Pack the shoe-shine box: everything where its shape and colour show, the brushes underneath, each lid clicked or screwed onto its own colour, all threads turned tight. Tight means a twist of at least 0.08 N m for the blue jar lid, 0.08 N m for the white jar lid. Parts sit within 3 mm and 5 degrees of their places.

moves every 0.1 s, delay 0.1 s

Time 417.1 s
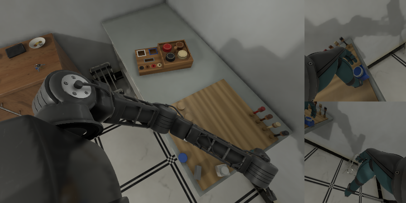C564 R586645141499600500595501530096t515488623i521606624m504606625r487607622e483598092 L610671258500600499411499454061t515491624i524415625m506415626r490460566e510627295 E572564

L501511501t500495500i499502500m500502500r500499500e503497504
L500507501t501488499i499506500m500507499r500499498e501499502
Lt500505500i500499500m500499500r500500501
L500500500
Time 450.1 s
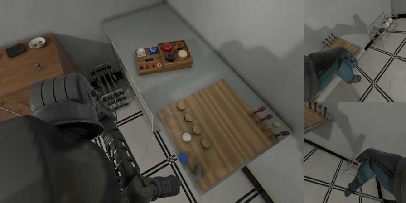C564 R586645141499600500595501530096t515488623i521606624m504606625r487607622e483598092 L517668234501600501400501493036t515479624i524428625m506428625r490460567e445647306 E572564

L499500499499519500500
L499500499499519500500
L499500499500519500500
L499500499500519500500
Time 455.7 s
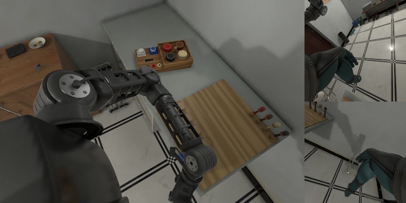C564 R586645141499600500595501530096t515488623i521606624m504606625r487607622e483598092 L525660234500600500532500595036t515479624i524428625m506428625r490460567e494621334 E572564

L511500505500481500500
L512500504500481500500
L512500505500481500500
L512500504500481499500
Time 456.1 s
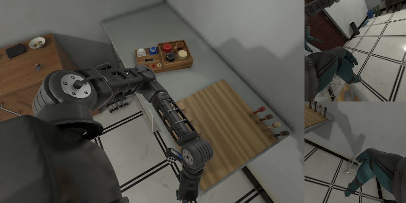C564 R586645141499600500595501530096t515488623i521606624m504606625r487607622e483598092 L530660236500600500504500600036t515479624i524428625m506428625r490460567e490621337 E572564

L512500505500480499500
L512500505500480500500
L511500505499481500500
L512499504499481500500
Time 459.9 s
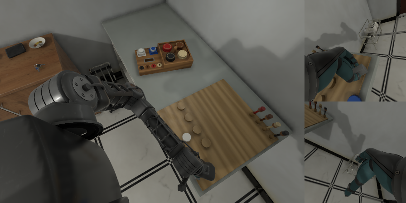C564 R586645141499600500595501530096t515488623i521606624m504606625r487607622e483598092 L554676246499600501403498524020t515472624i524439625m506436625r490460566e476637324 E572564

Li499500500m500504500
Lm500502500
Lt501493499i499503499m500502499r500500499
Lt501486497i499507498m500504498r500500497
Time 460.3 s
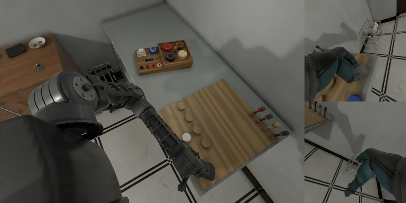C564 R586645141499600500595501530096t515488623i521606624m504606625r487607622e483598092 L554676246499600501403498524020t515474624i524439625m506440625r490460566e476637324 E572564

Lt501481495i499509497m500506496
Lt501484495r500500497
Lt501484496m499508497r500500497
Li498509497r500500497
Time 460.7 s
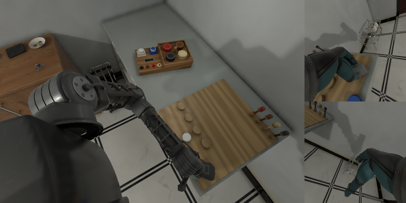C564 R586645141499600500595501530096t515488623i521606624m504606625r487607622e483598092 L554676246499600501403498524015t515470624i524441625m507440624r490460563e476637324 E572564

Lr500500497
Lr500500497
L500498500
L500487501t502484495m500507497r500499497
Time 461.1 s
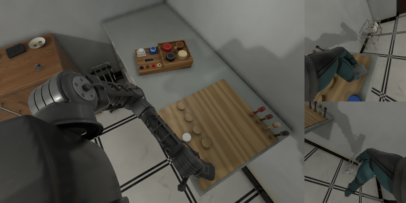C564 R586645141499600500595501530096t515488623i521606624m504606625r487607622e483598092 L554676246499600501403498524015t515471624i523441625m506440625r490460559e476637324 E572564

L502473504500498500500
L506462515500493500500e510492506
L509458525500488500500i499509497r500499499e510491509
L512466534500484500500
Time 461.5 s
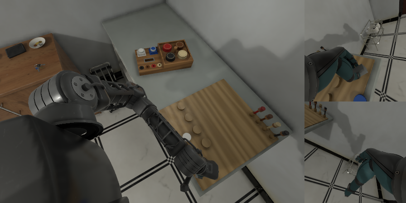C564 R586645141499600500595501530096t515488623i521606624m504606625r487607622e483598092 L555666249499600500402499520015t515471624i523441625m506440625r490459557e479635326 E572564

L514477538500481500500
L514486540500480500500r499499499
L514491541501481500500
L515495542501481500500
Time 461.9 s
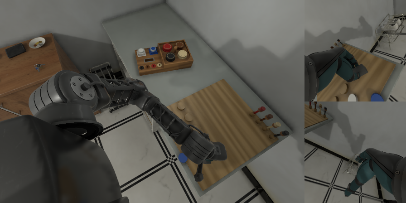C564 R586645141499600500595501530096t515488623i521606624m504606625r487607622e483598092 L561654264499600500400499493015t515471624i523441625m506440625r490458556e479633329 E572564

L515498541500480500500
L514500541500480500500
L513500541501480500500e500495506
L511499542501481500500
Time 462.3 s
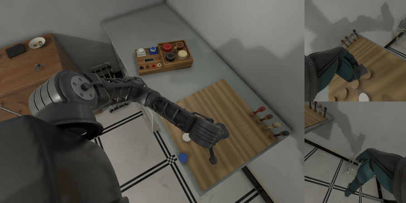C564 R586645141499600500595501530096t515488623i521606624m504606625r487607622e483598092 L567653282499600500406498465015t515471624i523441625m506440625r489457555e478632331 E572564

L510499544501481500500
L508501544501481500500
L505500544501480500500
L503500545500480500500
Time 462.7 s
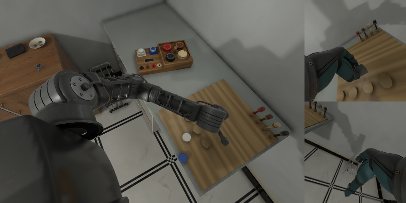C564 R586645141499600500595501530096t515488623i521606624m504606625r487607622e483598092 L571653301498600500420499440015t515471624i523441625m506440625r489457555e478630333 E572564

L501500547500480500500e497495508
L499500549501481500500
L497499550501481500500
L494500550501481500500
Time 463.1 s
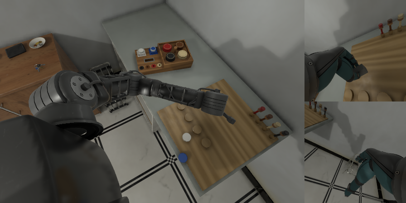C564 R586645141499600500595501530096t515488623i521606624m504606625r487607622e483598092 L572653321498600500441499419015t515471624i523441625m506440625r489457555e477628336 E572564

L491500551501481500500
L487500553500481500500e490494511
L482500553500481499500e487492513
L478500552501483500500
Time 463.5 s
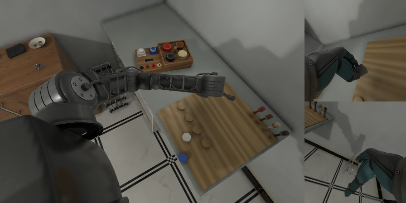C564 R586645141499600500595501530096t515488623i521606624m504606625r487607622e483598092 L567653346499600499469499405015t515471624i523441625m506440625r489457555e472626341 E572564

L474500550501484500500
L471500548500486500500
L468500547500487500500
L465500545501488500500
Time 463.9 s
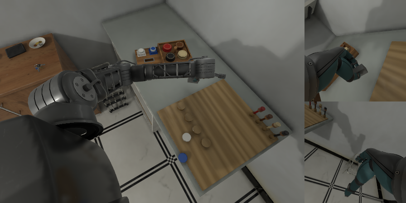C564 R586645141499600500595501530096t515488623i521606624m504606625r487607622e483598092 L556653367499600500492500400015t515471624i523441625m506440625r489457555e463623346 E572564

L463500543501489500500e471488513
L461500540500491500500
L459499539500493500500
L456500536500494500500
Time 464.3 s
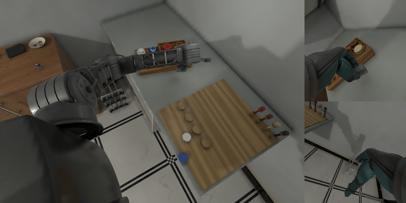C564 R586645141499600500595501530096t515488623i521606624m504606625r487607622e483598092 L542653383500600500506500400015t515471624i523441625m506440625r489457555e453619350 E572564

L454500533500495500500
L453500531501496501500
L452500531501496501500
L452501531500496500500
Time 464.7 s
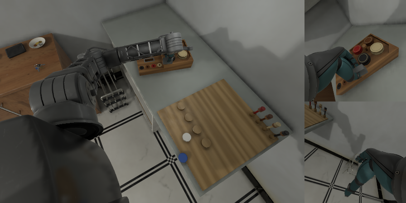C564 R586645141499600500595501530096t515488623i521606624m504606625r487607622e483598092 L522653398499600500513500401015t515471624i523441625m506440625r489457555e437613352 E572564

L453502530500497500500
L457510527500497500500e473499489
L463518523e480501489
L477524514e489504491
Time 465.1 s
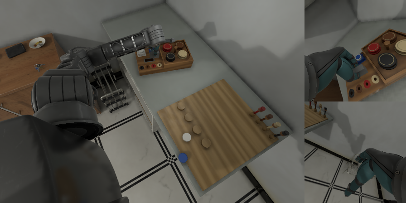C564 R586645141499600500595501530096t515488623i521606624m504606625r487607622e483598092 L503655410500600500518500402015t515471624i523441625m506440625r489457555e423611348 E572564

L490523506501499501500e497505495
L498515501
L500505500
hold
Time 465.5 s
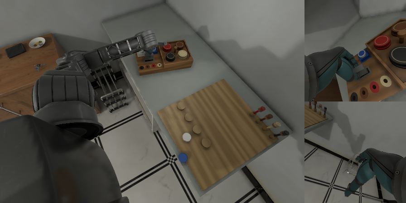C564 R586645141499600500595501530096t515488623i521606624m504606625r487607622e483598092 L496664414499600500519500402015t515471624i523441625m506440625r489457555e421613346 E572564

hold
L500500500499500499500t500484495m500506497
L499501502497500496500
L498503505494500493500
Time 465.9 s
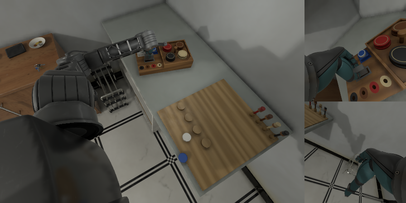C564 R586645141499600500595501530096t515488623i521606624m504606625r487607622e483598092 L496664414499600500519500402015t515471624i523441625m506440625r489457555e421613346 E572564

L498503505492500491500
L498503505492499491500
L497504505492499491500
L497504505493500492500
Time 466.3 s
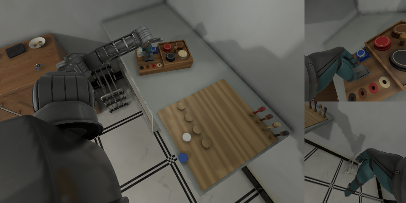C564 R586645141499600500595501530096t515488623i521606624m504606625r487607622e483598092 L496665416511599490519488403015t514470624i523441625m506439625r489457555e420615344 E572564

L498504503496500495500t503484495
L500504501
L500504501
L498503501
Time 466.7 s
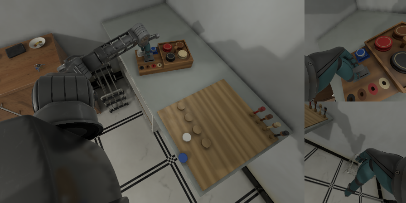C564 R586645141499600500595501530096t515488623i521606624m504606625r487607622e483598092 L496666417519597483518480404015t515470624i523441625m506440625r489457555e420617342 E572564

L497502499505499501500
L497502496510499502500
L499503493511500503500
L501502494510500505500e495499497
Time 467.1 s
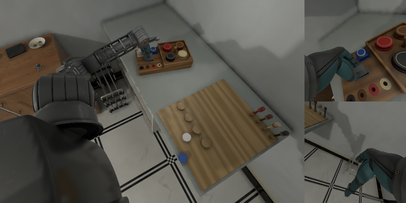C564 R586645141499600500595501530096t515488623i521606624m504606625r487607622e483598092 L495668417518598490519487403015t516470624i523441625m506440625r489457555e418618340 E572564

L503503497506500506500e501496504
L504504500502500507500
L504504501499500508500
L504503501498500508500
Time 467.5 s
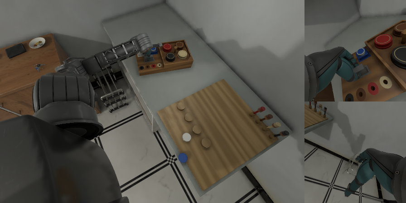C564 R586645141499600500595501530096t515488623i521606624m504606625r487607622e483598092 L496669415510600499520497402015t516470624i523441625m506440625r489457555e419617341 E572564

L503503501499500505500
L501504500
L500505500
L500505500
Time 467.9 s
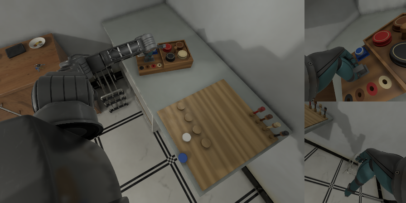C564 R586645141499600500595501530096t515488623i521606624m504606625r487607622e483598092 L496671416502600498520498402015t516470624i523441625m506440625r489457555e422616344 E572564

L501504500t500484495m499505498
L500504500
hold
hold
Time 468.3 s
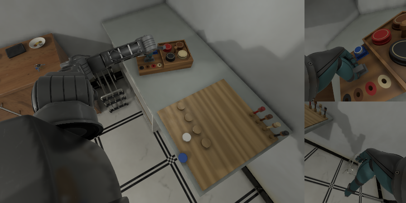C564 R586645141499600500595501530096t515488623i521606624m504606625r487607622e483598092 L497672416502600498520498402015t515470624i523441625m506440625r489457555e422616344 E572564

L500500500
hold
hold
hold
L500500500
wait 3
Lt500488497i499507498m500504499
Lt500497499i500502499m500501499
Lt500501500i500499500m500499500
Lt500503500i500497500m500497500
Lt500505500i500493500m500493500r500500501
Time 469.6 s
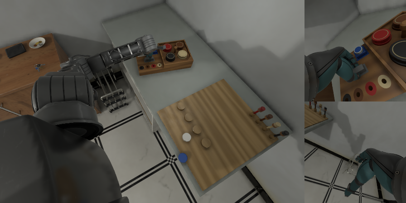C564 R586645141499600500595501530096t515488623i521606624m504606625r487607622e483598092 L497672416502600498520498402017t515472624i524440625m506439625r489457555e422616344 E572564

Lt500507500i500489500m500491500r500502505
Lt500505500i500492500r501503506
Lt500501500r501503507
L500497500r501501506
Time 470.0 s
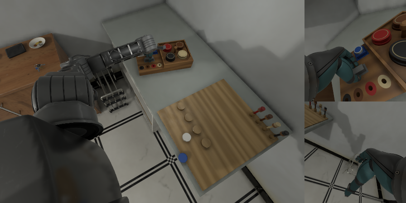C564 R586645141499600500595501530096t515488623i521606624m504606625r487607622e483598092 L497672416502600498520498402033t515478624i524430625m506431625r489459560e422616344 E572564

L500487500r500500504
L499476500
L499466501
L499462501r500500501
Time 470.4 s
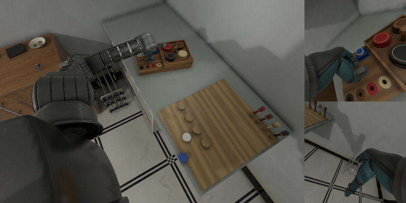C564 R586645141499600500595501530096t515488623i521606624m504606625r487607622e483598092 L496667416502600498520498402033t515477624i524430625m506430625r490460565e422615344 E572564

L500466500
L501476500e499492506
L500488500
L500496500
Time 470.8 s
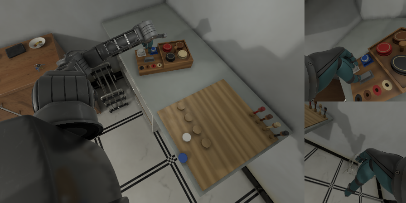C564 R586645141499600500595501530096t515488623i521606624m504606625r487607622e483598092 L496653416502600498520498402033t515477624i524430625m506430625r490460566e421612346 E572564

hold
hold
hold
Lt500504501i500494501m500505498
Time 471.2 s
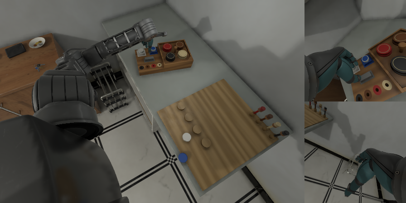C564 R586645141499600500595501530096t515488623i521606624m504606625r487607622e483598092 L496652416502600498520498402033t515477624i524430625m506430625r490460566e421611347 E572564

Lt500515502i497482502m499517486
Lt500527501i496474501m500527465
Lt500530498i495472497m500520461
Lt500522497i494482496m501509466
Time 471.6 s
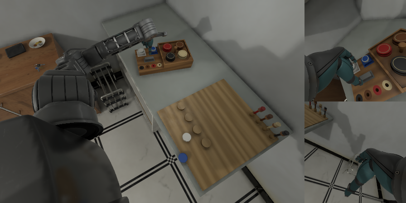C564 R586645141499600500595501530096t515488623i521606624m504606625r487607622e483598092 L496652416502600498520498402051t515497626i521408627m505453601r490460566e421611347 E572564

Lm501502484
Li497497499m501502493
Lm500500496
hold
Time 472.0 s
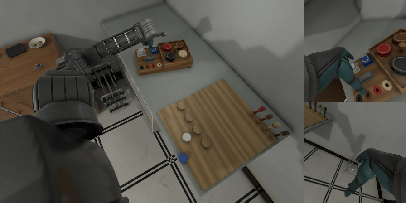C564 R586645141499600500595501530096t515488623i521606624m504606625r487607622e483598092 L496652416502600498520498402071t515512623i515394624m506457577r490460566e421611347 E572564

Lm500499498
hold
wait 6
L511500493500501500500t501488502i500512502
L524500485500502499500t501483502i500517502
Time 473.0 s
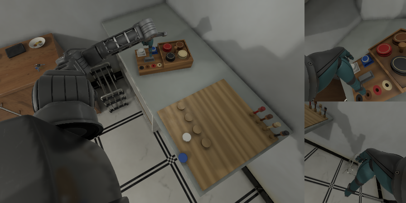C564 R586645141499600500595501530096t515488623i521606624m504606625r487607622e483598092 L496652416502600498520498402072t515512623i515395624m506456574r490460566e421611347 E572564

L537500477501503498500t500485501i500516501
L544500473501503498500t500490500i500511500
L546499471501503498500t500497500i500504500
L547499470501504498500t500499500i500501500e528502508
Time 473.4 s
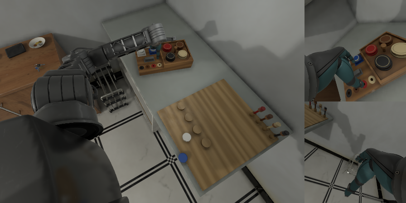C564 R586645141499600500595501530096t515488623i521606624m504606625r487607622e483598092 L510652407504600499517498401046t515495625i515413625m506456574r490460566e427612349 E572564

L547500469501504498500t500494500i500505500m500500499r500500499e530504506
L546500468501504498500t500497500i500501500m499500500r500499500
L545500466502505498500t500497500m500500501
L543500463502506498500t500497500i500504500m500501500
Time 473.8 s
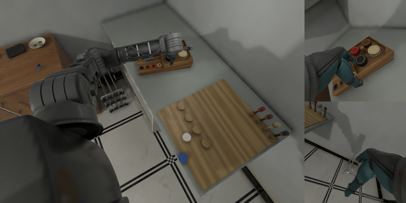C564 R586645141499600500595501530096t515488623i521606624m504606625r487607622e483598092 L530652394506600501511500401039t515491625i515417626m506456574r490460566e440615352 E572564

L540500461501507498500t499500500i500499500m501500500
L537500458501508498500i500499500r500501500
L533500456502509497500
L530501453503509497500e520510490
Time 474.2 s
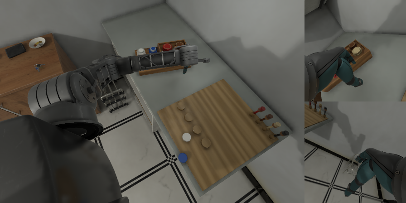C564 R586645141499600500595501530096t515488623i521606624m504606625r487607622e483598092 L548652377509600503501502400039t515490625i515417626m507457574r490459566e453621348 E572564

L527501451503510498500e519509490
L524500450503511498500m499500500e517510489
L518500448502512498500e513510489
L513500446503513498500e510509489
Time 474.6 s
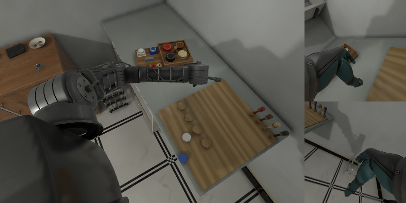C564 R586645141499600500595501530096t515488623i521606624m504606625r487607622e483598092 L560653357513599506487507401040t515491625i515416626m507457574r490460566e461625344 E572564

L508500445503513498500e507509490
L504501444503514499500e505508490
L499501444504515499500e502508490
L495501445504515499500e501508491
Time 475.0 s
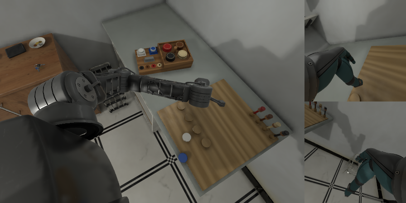C564 R586645141499600500595501530096t515488623i521606624m504606625r487607622e483598092 L564652333516598507468512406040t515491625i515416626m506457574r490460566e465629339 E572564

L491501445504515499500e500508491
L488500446504515499500e500507491
L484500447504514499500e499506492
L480501447504514500500
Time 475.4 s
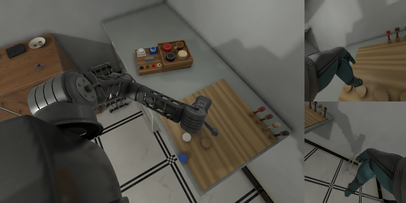C564 R586645141499600500595501530096t515488623i521606624m504606625r487607622e483598092 L560652310520597510448519417040t515491625i515416626m506457574r490460566e465632335 E572564

L477501449504515500500
L475501450504515500500
L473503451504515500500
L474507452504514500500e499507490
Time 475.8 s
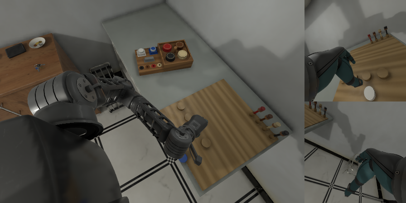C564 R586645141499600500595501530096t515488623i521606624m504606625r487607622e483598092 L551653288523597512432525431040t515491625i515416626m506457574r490460566e464636331 E572564

L475515454504514500500e499507489
L477522457504513500500e496508488
L481532465503510501500e493506490
L487539476502507501500e491504493
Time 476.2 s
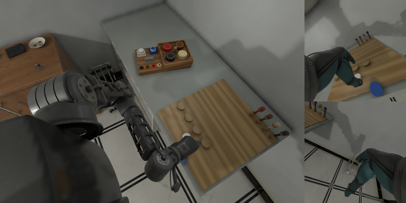C564 R586645141499600500595501530096t515488623i521606624m504606625r487607622e483598092 L539660266526596513418529450040t515491625i515416626m506457574r490460566e462639325 E572564

L493536487501504500500e492503497
L497527496500502500500
L499515500
hold
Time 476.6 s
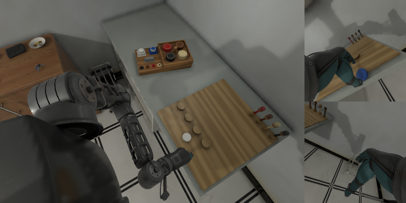C564 R586645141499600500595501530096t515488623i521606624m504606625r487607622e483598092 L536673261526596514416530455040t515491625i515416626m506457574r490460566e460640324 E572564

hold
hold
hold
L502507500502500497500t501498500i500502500
L504515499503500495500t501497500i500504500
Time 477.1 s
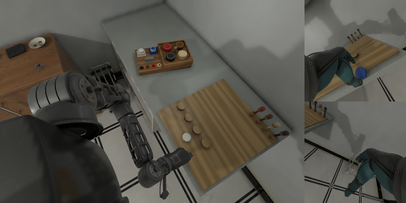C564 R586645141499600500595501530096t515488623i521606624m504606625r487607622e483598092 L536674261526596513416529455040t515491625i515416626m506457574r490460566e460640324 E572564

L505518500502500496500t500498500i500502500
L504515502t500496500i500505500r500500499
L503509502t500500499i500499500r500499500
hold
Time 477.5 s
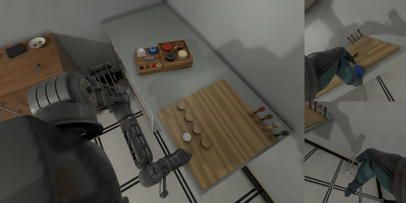C564 R586645141499600500595501530096t515488623i521606624m504606625r487607622e483598092 L538681262531594516417535456036t515488625i515419626m506457574r490460566e459641324 E572564

Lt500502500r500500501
hold
Lt500495501i500504500
Lt500495500
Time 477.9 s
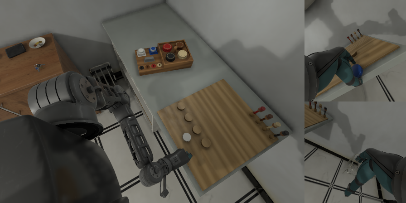C564 R586645141499600500595501530096t515488623i521606624m504606625r487607622e483598092 L539681262531594516417535456037t515489625i515418626m506457574r490460567e459641323 E572564

Lt500495500i500505500
Lt500496500i500505500
Lt500496500i500506500
Lt500496500i500506500
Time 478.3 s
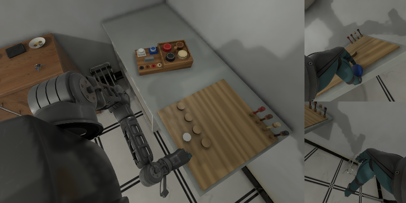C564 R586645141499600500595501530096t515488623i521606624m504606625r487607622e483598092 L539681262531594516417535456028t515483625i515424626m506457574r490460567e459641323 E572564

Lt500496500i500506500
Lt500496499i500505499r500500499
Lt501488497i501512497m500500498r500500497
Lt501481495i502519495m501500497
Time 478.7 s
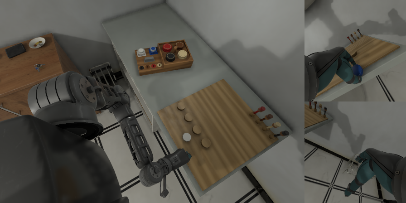C564 R586645141499600500595501530096t515488623i521606624m504606625r487607622e483598092 L539681262531594516417535456025t515481625i515427626m506457574r490460566e459641323 E572564

L500497500t501479495i502519495r500500497
L501486501t501479495i502520495m500500497r500500497
L502472504500499500500m500500497r500500497e505497504
L505460511499496500500m500500497r500500497e508496506
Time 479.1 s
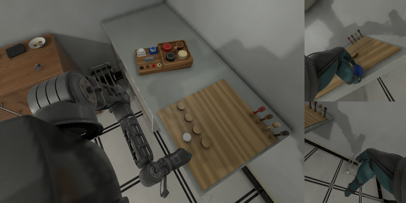C564 R586645141499600500595501530096t515488623i521606624m504606625r487607622e483598092 L539677262531594516417535456023t515480624i515428625m506457570r490460562e459641324 E572564

L508455520498493500500m500500497r500500497e508495507
L513459531496489500500e506495509
L518467540495485499500m500500497r500499497e505494510
L521477547494483499500e504493510
